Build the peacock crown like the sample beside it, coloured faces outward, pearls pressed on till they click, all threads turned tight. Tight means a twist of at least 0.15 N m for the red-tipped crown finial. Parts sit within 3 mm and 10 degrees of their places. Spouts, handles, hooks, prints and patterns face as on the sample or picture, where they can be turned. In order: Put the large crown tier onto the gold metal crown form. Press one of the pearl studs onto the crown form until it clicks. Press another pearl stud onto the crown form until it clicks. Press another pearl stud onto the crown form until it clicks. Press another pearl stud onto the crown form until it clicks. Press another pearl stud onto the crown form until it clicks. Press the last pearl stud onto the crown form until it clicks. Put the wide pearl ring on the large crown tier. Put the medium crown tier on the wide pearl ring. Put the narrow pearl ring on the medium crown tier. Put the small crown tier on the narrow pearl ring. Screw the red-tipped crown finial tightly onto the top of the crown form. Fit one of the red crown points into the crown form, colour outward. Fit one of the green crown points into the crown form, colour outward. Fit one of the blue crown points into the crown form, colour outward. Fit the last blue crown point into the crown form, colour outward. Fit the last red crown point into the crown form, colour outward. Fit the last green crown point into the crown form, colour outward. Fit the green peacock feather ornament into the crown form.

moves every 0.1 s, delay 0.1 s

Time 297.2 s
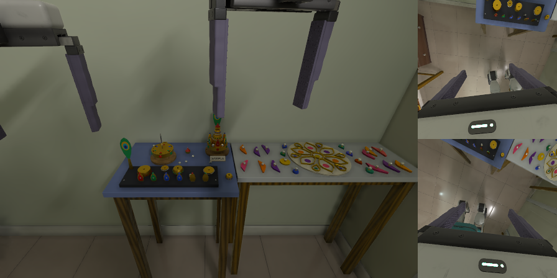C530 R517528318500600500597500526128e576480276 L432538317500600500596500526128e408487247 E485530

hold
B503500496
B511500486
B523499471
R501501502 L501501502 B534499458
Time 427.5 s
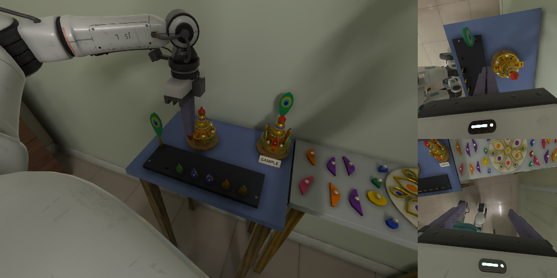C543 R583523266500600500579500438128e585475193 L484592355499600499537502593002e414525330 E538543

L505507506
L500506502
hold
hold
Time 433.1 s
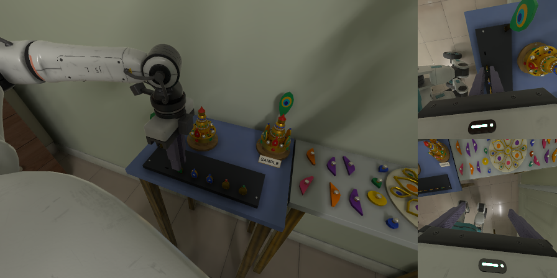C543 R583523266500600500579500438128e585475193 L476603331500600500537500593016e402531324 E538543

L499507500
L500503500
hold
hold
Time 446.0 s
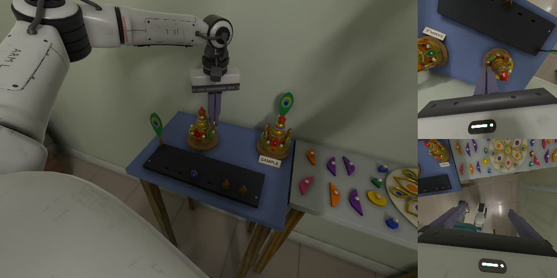C543 R583523266500600500579500438128e585475193 L500597369500600500401499486002e434520335 E538543

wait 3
L500501500
hold
hold
L500501500500500500510
L500501500500500500507
hold
hold
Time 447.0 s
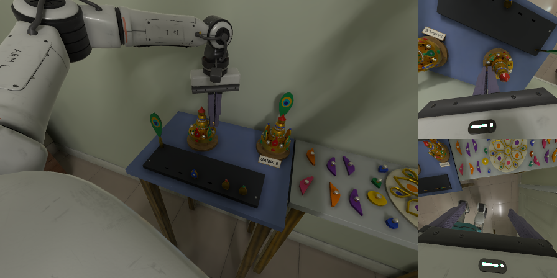C543 R583523266500600500579500438128e585475193 L500597369500600500401500486004e434521335 E538543

hold
hold
hold
hold
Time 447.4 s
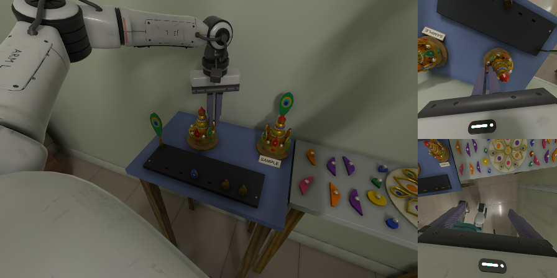C543 R583523266500600500579500438128e585475193 L500598369500600500401500486008e434521335 E538543

L500492500
L500482500
L500468500
L500458498500499500508
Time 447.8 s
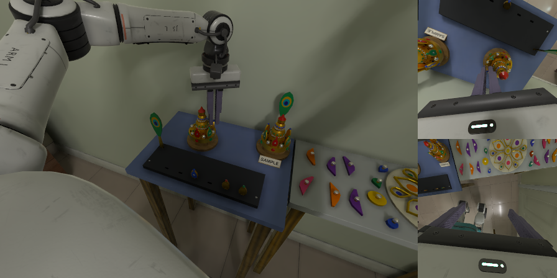C543 R583523266500600500579500438128e585475193 L500594369500600500401500486008e434519335 E538543

L497456490500494500500
L493463480500487500500
L489486468500478500500
L487510459500471500500e474499493
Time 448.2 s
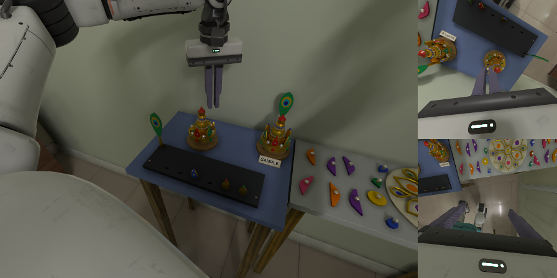C543 R583523266500600500579500438128e585475193 L499576365500600500403500476008e431513332 E538543

L486523456499468500500e474503493
L485526455499468500500e476507494
L485527455499468500500e480509495
L486526456499469500500e482508495
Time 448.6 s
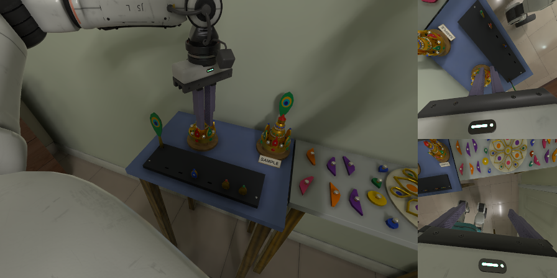C543 R583523266500600500579500438128e585475193 L493583346500600501424501435016e419514329 E538543

L488524460499472500500
L489522467499477500500
L493518480498485500500
L497513491
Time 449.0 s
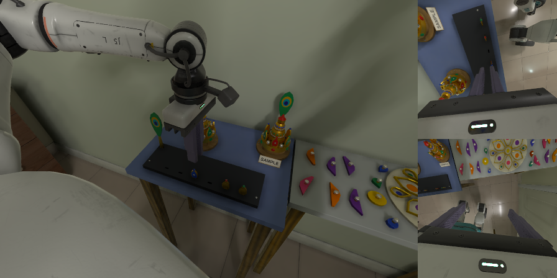C543 R583523266500600500579500438128e585475193 L487594328500600501457501410016e413518327 E538543

L500507497499498500500
hold
hold
hold
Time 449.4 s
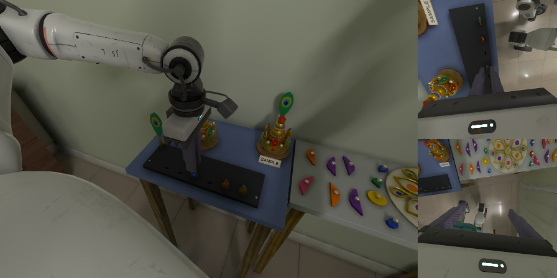C543 R583523266500600500579500438128e585475193 L487597326500600500463500407016e412519328 E538543

hold
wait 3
L500506500
L500511501
L500515501
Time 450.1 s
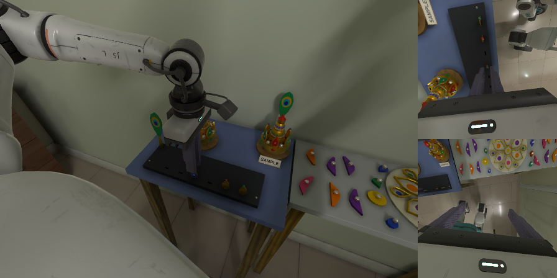C543 R583523266500600500579500438128e585475193 L487599326500600500463500407016e412520328 E538543

L500517500
L500513500
L500507500
hold
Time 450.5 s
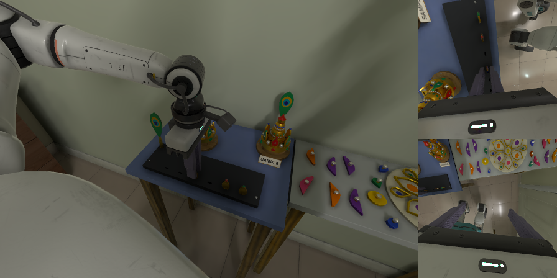C543 R583523266500600500579500438128e585475193 L487605326500600499463500407016e413522329 E538543

hold
L500500500501500500484
hold
hold
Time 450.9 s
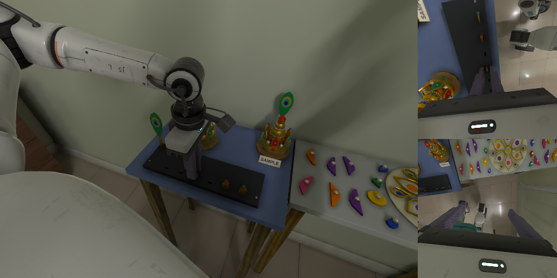C543 R583523266500600500579500438128e585475193 L487606326500600500463500407016e413522329 E538543

hold
hold
hold
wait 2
L500492500
